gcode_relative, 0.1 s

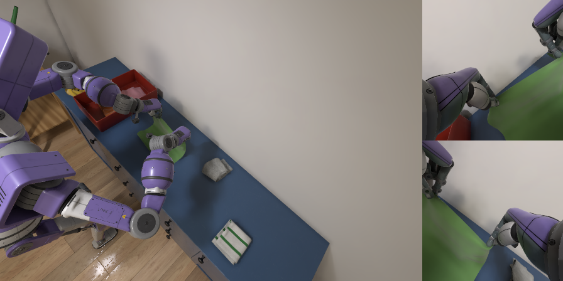R 589 -242 126, 28 2 -96, 96 10 28, 0, tips 6 50 123, 19 37 120, 6 47 63, -10 43 56. L 597 -57 128, 27 -5 -96, -95 17 -28, 0, tips 18 -41 125, 17 -51 126, 6 -45 63, -10 -43 56. Base. Camera 180 -614 1000, 49 26 -83, 67 -73 16

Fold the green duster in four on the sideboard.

T1 G91 G1 X6.0 Y-0.1 Z3.7 A0.3 B0.6 C0.0 S0.0
T2 G91 G1 X6.0 Y-1.0 Z3.1 A-0.1 B0.6 C-0.1 S0.0
